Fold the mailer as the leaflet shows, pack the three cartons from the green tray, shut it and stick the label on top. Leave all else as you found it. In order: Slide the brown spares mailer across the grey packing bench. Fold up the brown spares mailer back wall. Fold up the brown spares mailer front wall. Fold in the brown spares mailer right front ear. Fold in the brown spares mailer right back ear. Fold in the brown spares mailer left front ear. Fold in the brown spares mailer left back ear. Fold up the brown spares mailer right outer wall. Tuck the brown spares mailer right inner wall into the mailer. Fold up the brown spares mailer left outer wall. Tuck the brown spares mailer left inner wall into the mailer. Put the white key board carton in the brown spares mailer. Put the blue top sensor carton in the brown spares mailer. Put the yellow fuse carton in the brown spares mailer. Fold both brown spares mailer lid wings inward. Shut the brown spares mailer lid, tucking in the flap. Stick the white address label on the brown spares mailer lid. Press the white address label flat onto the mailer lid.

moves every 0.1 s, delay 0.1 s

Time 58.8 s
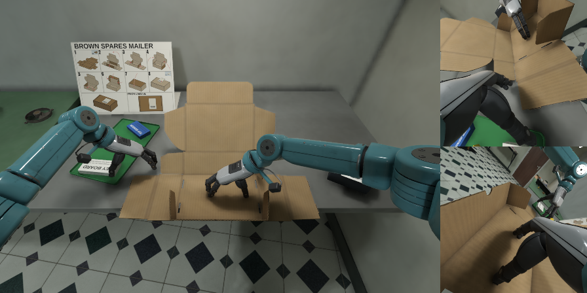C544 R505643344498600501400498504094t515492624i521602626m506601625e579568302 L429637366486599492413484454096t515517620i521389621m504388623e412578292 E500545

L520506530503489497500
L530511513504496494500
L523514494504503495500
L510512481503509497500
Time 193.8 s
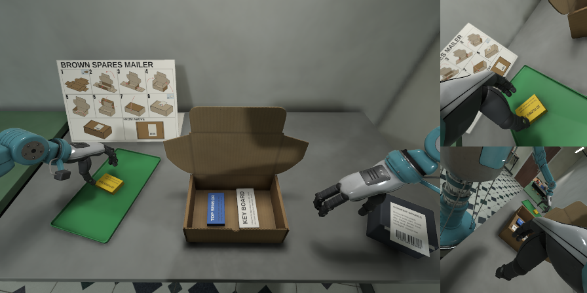C544 R568612313499600500400499501076t515501625i521593625m504593626e630559256 L411632353500600500458500409064t515493624i521414626m504413625e377566266 E500545

L500521500
L500516500
L501515500
L500509500
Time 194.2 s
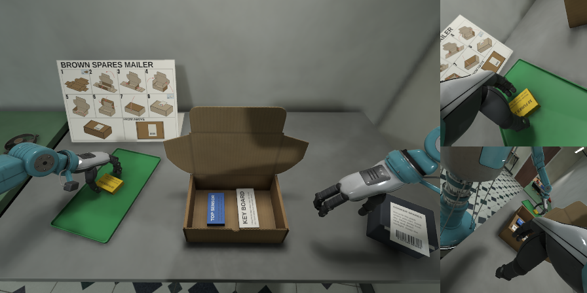C544 R568612313499600500400499501076t515501625i521593625m504593626e630559256 L411640353500600500458500409064t515493624i521414626m504413625e379569267 E500545

hold
L500500500
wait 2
Lt500495500i500504500m500505500
hold
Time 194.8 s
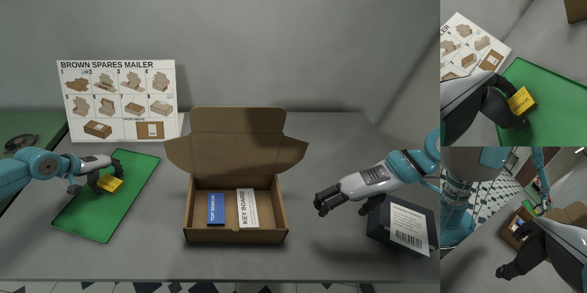C544 R568612313499600500400499501076t515501625i521593625m504593626e630559256 L411642353500600500458500409064t515493624i521414626m504413625e379570267 E500545

Lt500495500i500504500m500505500
Lt500496500i500505500m500505500
Lt500496500i500505500m500505500
Lt500496500i500505500m500505500
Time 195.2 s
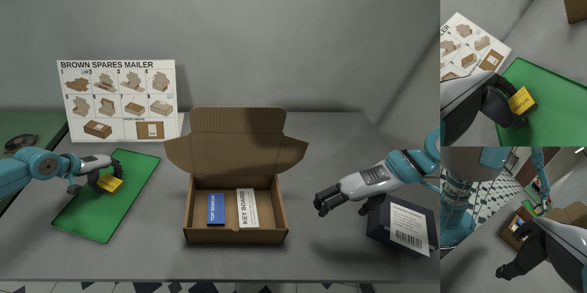C544 R568612313499600500400499501076t515501625i521593625m504593626e630559256 L411642353500600500458500409052t515487624i521420626m504420625e379570267 E500545

Lt500496500i500505500m500505500
Lt500496500i500505500m500505500
Lt500501500i500506500m501500500
Lt500496499i500502499m500501499
